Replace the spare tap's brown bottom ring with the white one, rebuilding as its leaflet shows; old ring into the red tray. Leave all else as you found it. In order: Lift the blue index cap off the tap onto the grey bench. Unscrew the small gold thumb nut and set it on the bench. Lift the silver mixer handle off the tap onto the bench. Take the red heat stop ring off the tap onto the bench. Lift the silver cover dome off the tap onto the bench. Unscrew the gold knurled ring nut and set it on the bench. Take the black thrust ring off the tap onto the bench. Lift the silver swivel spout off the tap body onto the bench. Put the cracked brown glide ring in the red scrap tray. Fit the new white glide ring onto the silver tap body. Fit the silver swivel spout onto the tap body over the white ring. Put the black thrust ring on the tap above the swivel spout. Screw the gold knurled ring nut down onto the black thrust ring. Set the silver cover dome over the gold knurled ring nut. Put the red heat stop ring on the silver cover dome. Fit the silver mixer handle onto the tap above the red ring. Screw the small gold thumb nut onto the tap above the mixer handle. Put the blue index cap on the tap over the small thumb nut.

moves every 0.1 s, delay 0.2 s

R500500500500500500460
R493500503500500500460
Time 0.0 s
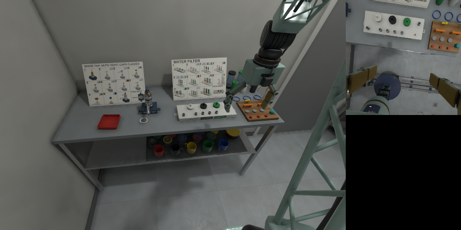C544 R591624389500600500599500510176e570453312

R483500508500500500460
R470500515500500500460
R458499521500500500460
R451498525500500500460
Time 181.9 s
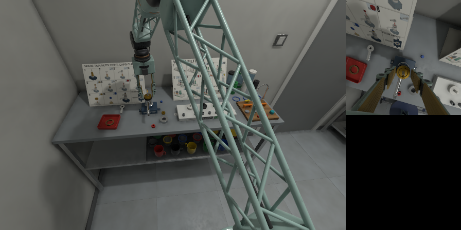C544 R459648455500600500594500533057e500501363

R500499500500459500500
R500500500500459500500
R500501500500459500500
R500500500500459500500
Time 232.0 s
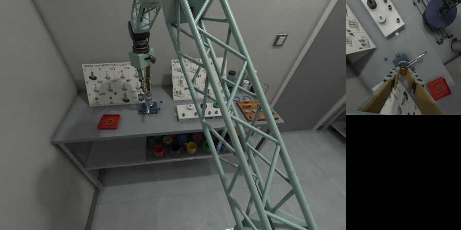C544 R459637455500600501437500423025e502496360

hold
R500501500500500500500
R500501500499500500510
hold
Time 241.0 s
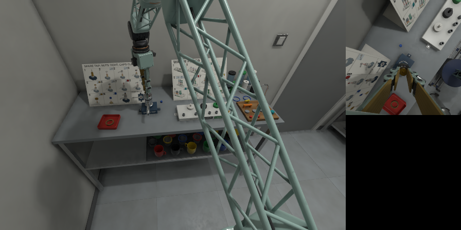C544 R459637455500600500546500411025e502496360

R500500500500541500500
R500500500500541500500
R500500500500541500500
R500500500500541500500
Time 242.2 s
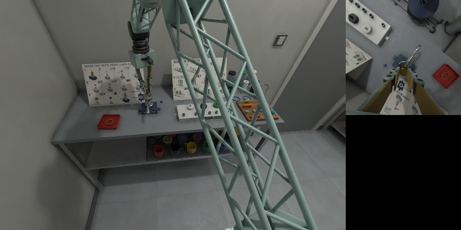C544 R459637455500600500418500442025e502496360

hold
hold
R500500500500498500500
R500500500500485500500
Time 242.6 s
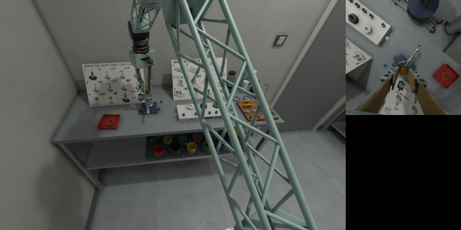C544 R459637455500600500418500442035e502496360

R500500500500469500500
R500500500500461500500
R500500500500459500500
R500500500500459500500
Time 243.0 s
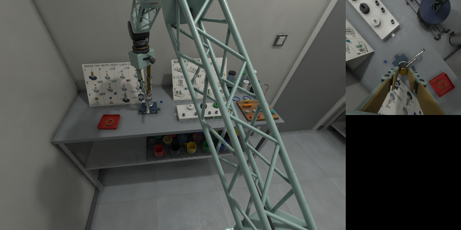C544 R459637455500600500439500421035e502496360

R500500500500459500500
R500500500500459500500
R500500500500459500500
R500500500500459500500
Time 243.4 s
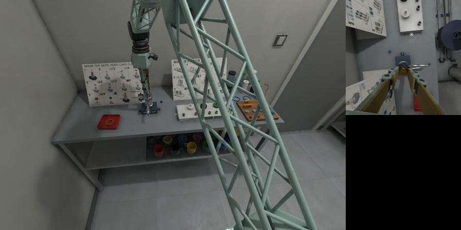C544 R459637455500600500494500400035e502496360

R500500500500459500500
R500500500500459500500
R500500500500459500500
R500500500500459500500
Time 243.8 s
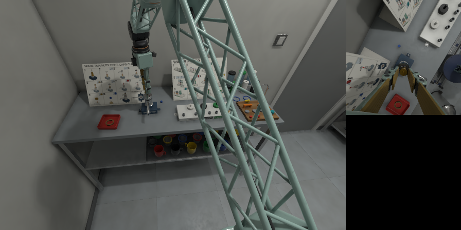C544 R459637455500600500552500415035e502496360

R500500500500460500500
R500500500500459500500
R500500500500459500500
R500500500500459500500
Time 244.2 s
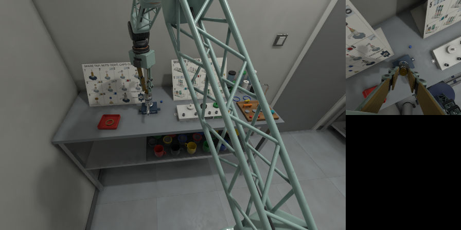C544 R459637455500600500591500459035e502496360

R500500500500459500500
R500500500500459500500
R500500500500459500500
R500500500500459500500
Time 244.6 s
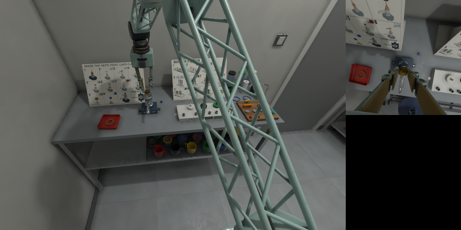C544 R459637455500600500598500518035e502496360

R500500500500460499500
R500500500500460499500
R500500500500459500500
R500500500500459500500
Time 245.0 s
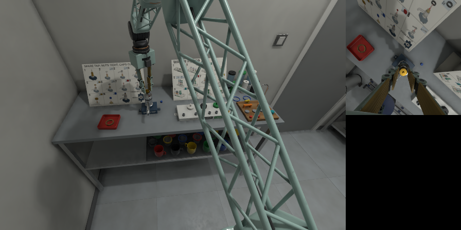C544 R459637455500600500571500571035e502496360

R500500500500459500500
R499500500500459500500
R500500500500459500500
R500500500500459500500
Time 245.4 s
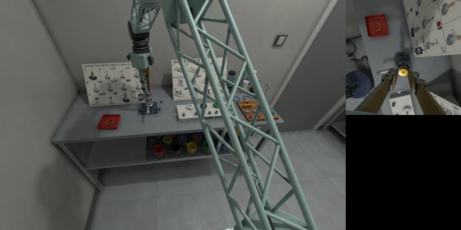C544 R459637455500600500518500598035e502496360

R500500500500459500500
R500500500500459500500
R500500500500460500500
R500500500500459500500
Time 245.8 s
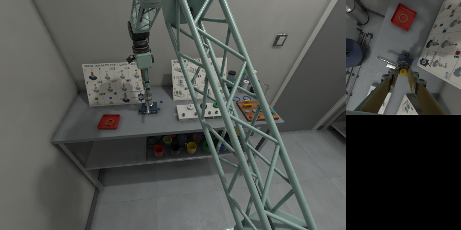C544 R459637455500600500459500591035e502496360

R500500500500459500500
R500500500500459500500
R500500500500459500500
R500500500500460500500
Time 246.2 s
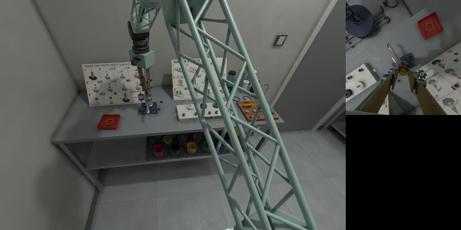C544 R459637455500600500414500552035e502496360

R500500500500460500500
R500500500500460500500
R500500500500472500500
hold
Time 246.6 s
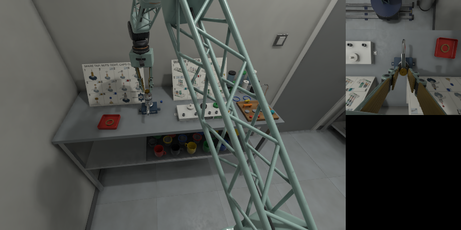C544 R459637455500600500400500494035e502496360

hold
R500500500500501500465
hold
R500500500500500500500
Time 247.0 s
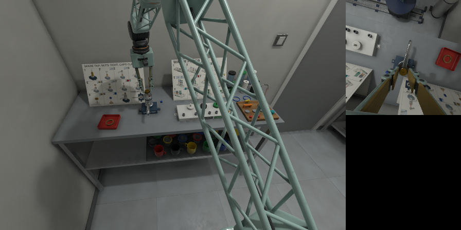C544 R459637455500600500403500477035e502496360

R500500500
hold
hold
R500500500500517500500
R500500500500533500500
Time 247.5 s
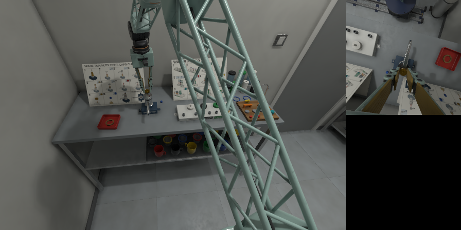C544 R459637455500600500403500477026e502496360

R500500500500541500500
R500500500500541500500
R500500500500541500500
R500500500500541500500
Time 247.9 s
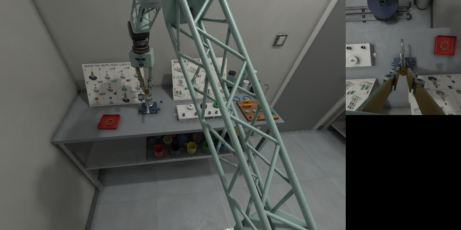C544 R459637455500600500401500516026e502496360

R500500500500541500500
R500500500500541500500
R500500500500541500500
R500500500500541500500
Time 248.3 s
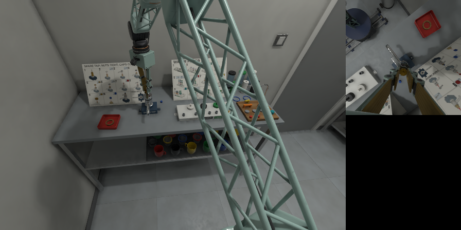C544 R459637455500600500428500569026e502496360

R500500500500541500500
R500500500500541500500
R500500500500541500500
R500500500500541500500
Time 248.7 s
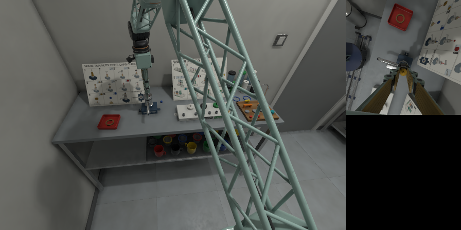C544 R459637455500600500480500598026e502496360

R500500500500541500500
R500500500500541500500
R500500500500541500500
R500500500500541500500
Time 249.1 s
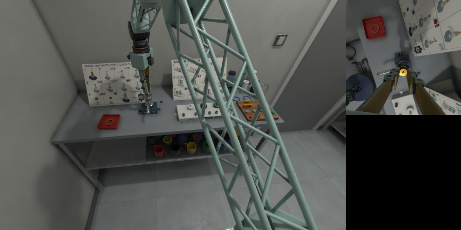C544 R459637455500600500539500592026e502496360

R500500500500541500500
R500500500500541500500
R500500500500541500500
R500500500500541500500
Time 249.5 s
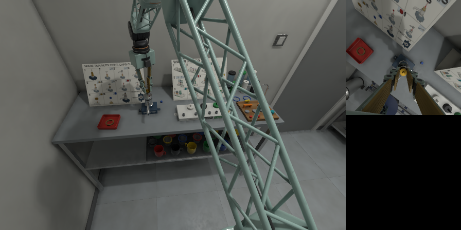C544 R459637455500600500584500554026e502496360

R500500500500541500500
R500500500500541500500
R500500500500541500500
R500500500500541500500
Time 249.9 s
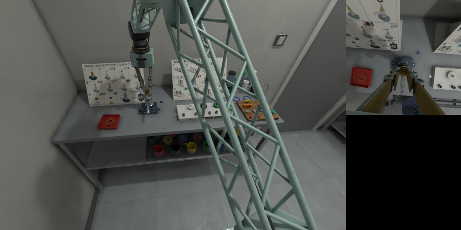C544 R459637455500600500600500497026e502496360

R500500500500541500500
R500500500500541500500
R500500500500541500500
R500500500500541500500
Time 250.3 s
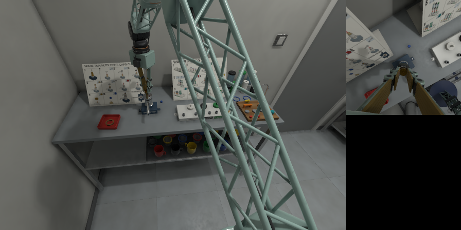C544 R459637455500600500580500441026e502496360

R500500500500541500500
R500500500500541500500
R500500500500541500500
R500500500500541500500
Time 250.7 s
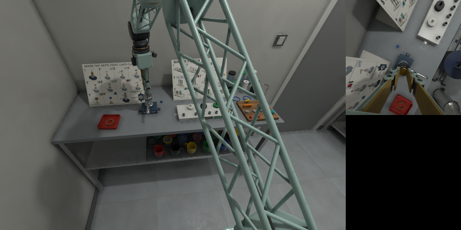C544 R459637455500600500532500405026e502496360

R500500500500541500500
R500500500500541500500
R500500500500541500500
R500500500500541500500
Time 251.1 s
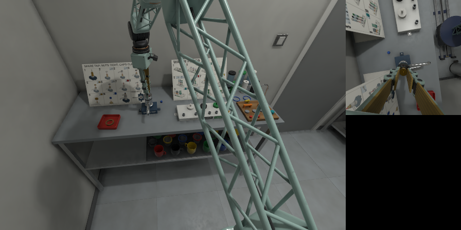C544 R459637455500600500473500404026e502496360

R500500500500539500500
R500500500500526500500
R500500500500510500500
hold
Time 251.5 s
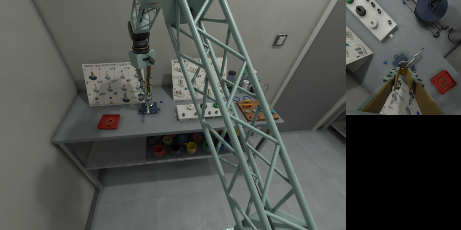C544 R459637455500600500424500435026e502496360

hold
R500500500500500500510
R500500500500500500509
hold
hold
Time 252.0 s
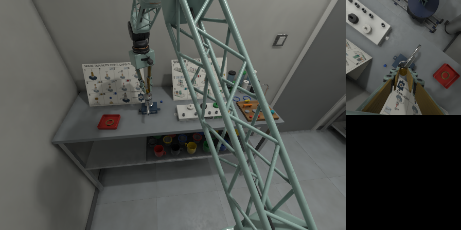C544 R459637455500600500418500443026e502496360

R500500500500493500500
R500500500500477500500
R500500500500464500500
R500500500500459500500
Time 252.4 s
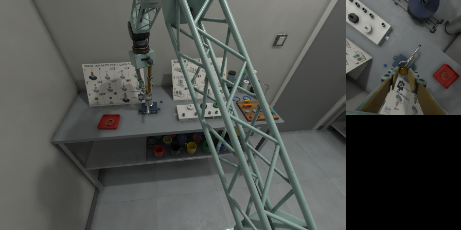C544 R459637455500600500420500440035e502496360

R500500500500459500500
R500500500500459500500
R500500500500459500500
R500500500500459500500
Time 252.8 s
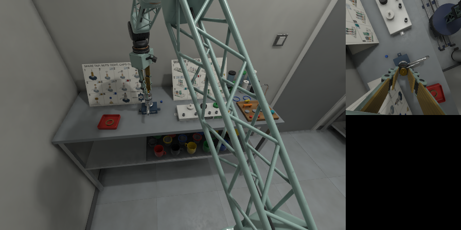C544 R459637455500600500465500406035e502496360

R500500500500459500500
R500500500500459500500
R500500500500459500500
R500500500500459500500
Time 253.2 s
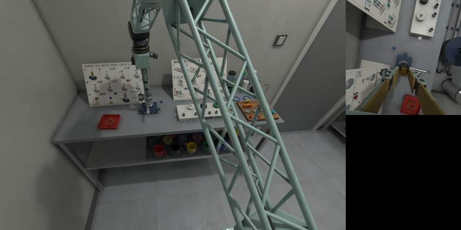C544 R459637455500600500524500403035e502496360

R500500500500459500500
R500500500500459500500
R500500500500459500500
R500500500500459500500
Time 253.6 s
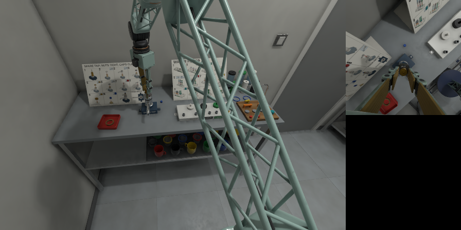C544 R459637455500600500575500434035e502496360

R500500500500459499500
R500500500500459499500
R500500500500459500500
R500500500500459500500
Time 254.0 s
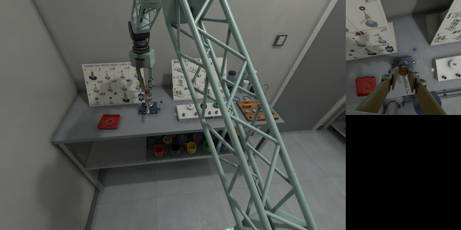C544 R459637455500600500599500488035e502496360

R500500500500459500500
R499500500500459500500
R500500500500459500500
R500500500500459500500
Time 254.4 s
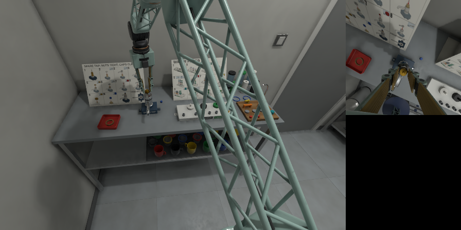C544 R459637455500600500588500547035e502496360

R500500500500459500500
R500500500500460500500
R500500500500459500500
R500500500500459500500
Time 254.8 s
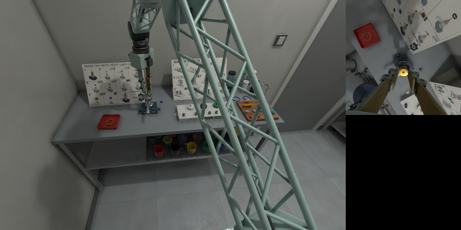C544 R459637455500600500546500589035e502496360

R500500500500459500500
R500500500500459500500
R500500500500459500500
R500500500500459500500
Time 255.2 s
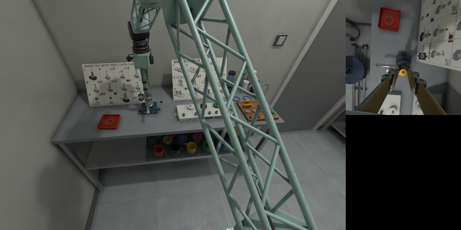C544 R459637455500600500488500599035e502496360

R500500500500459500500
R500500500500459500500
R500500500500459500500
R500500500500459500500
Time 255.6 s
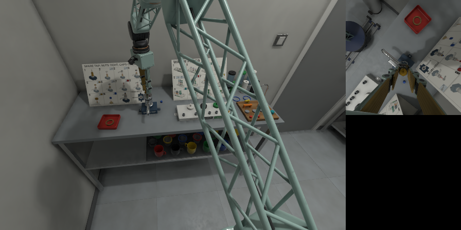C544 R459637455500600500434500575035e502496360

R500500500500460500500
R500500500500459500500
R500500500500459500500
R500500500500465500500
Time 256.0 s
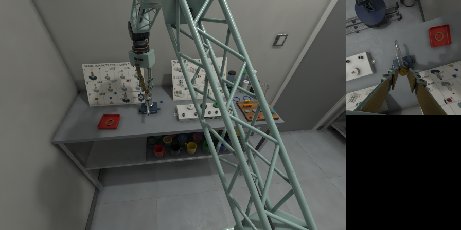C544 R459637455500600500403500524035e502496360

R500500500500481500500
hold
hold
R500500500500501500465
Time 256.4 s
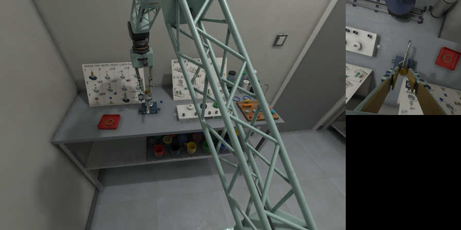C544 R459637455500600500403500477035e502496360

hold
hold
hold
hold
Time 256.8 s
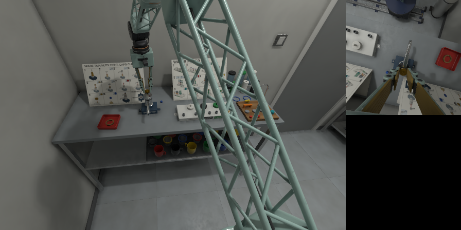C544 R459637455500600500403500477026e501496360

hold
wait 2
R500500500500516500500
R500500500500533500500
R500500500500541500500
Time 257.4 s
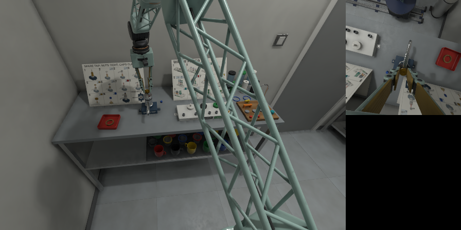C544 R459637455500600500402500479025e501496360

R500500500500541500500
R500500500500541500500
R500500500500541500500
R500500500500541500500
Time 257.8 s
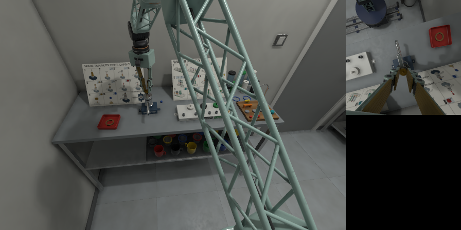C544 R459637455500600500407500537025e502496360

R500500500500541500500
R500500500500541500500
R500500500500541500500
R500500500500541500500
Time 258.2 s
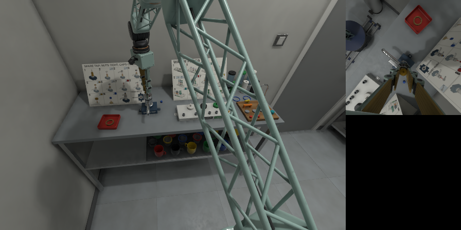C544 R459637455500600500445500583025e502496360

R500500500500541500500
R500500500500541500500
R500500500500541500500
R500500500500541500500
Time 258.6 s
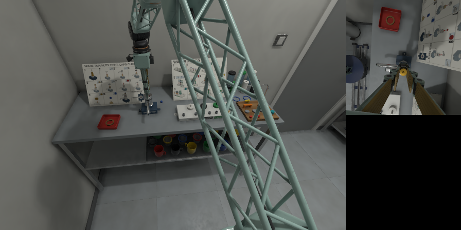C544 R459637455500600500502500600025e502496360

R500500500500541500500
R500500500500541500500
R500500500500541500500
R500500500500541500500
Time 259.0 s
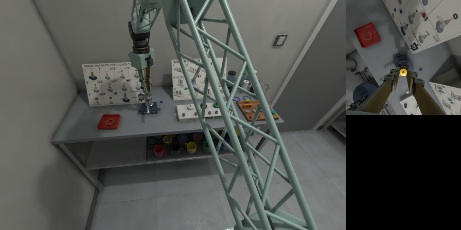C544 R459637455500600500558500581025e502496360

R500500500500541499500
R500500500500541499500
R500500500500541500500
R500500500500542500500
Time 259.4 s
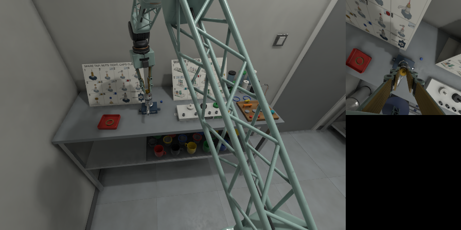C544 R459637455500600500594500534025e502496360

R500500500500541500500
R500500500500541500500
R500500500500541500500
R500500500500541500500
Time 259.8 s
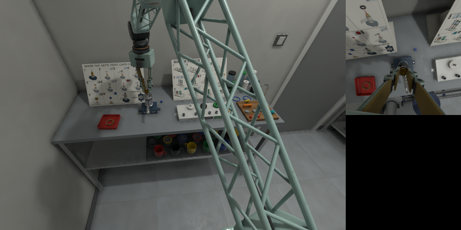C544 R459637455500600500597500474025e502496360

R500500500500541500500
R500500500500541500500
R500500500500541500500
R500500500500541500500
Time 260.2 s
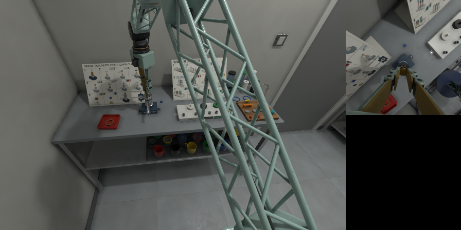C544 R459637455500600500565500424025e502496360

R500500500500541500500
R500500500500541500500
R500500500500541500500
R500500500500541500500
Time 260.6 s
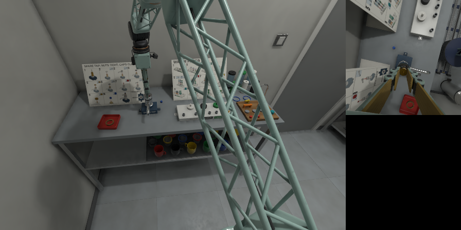C544 R459637455500600500510500401025e502496360

R500500500500541500500
R500500500500541500500
R500500500500541500500
R500500500500539500500
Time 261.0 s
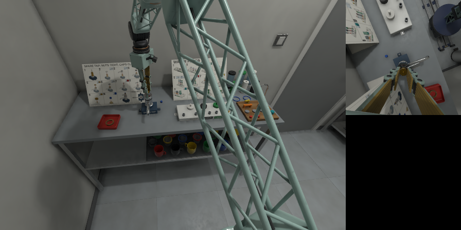C544 R459637455500600500452500412025e502496360

R500500500500526500500
hold
hold
hold
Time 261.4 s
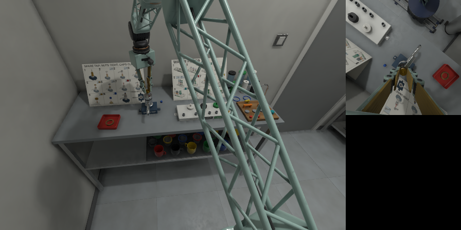C544 R459637455500600500418500442025e502496360

R500500500500500500510
R500500500500500500509
hold
hold
R500500500500492500500
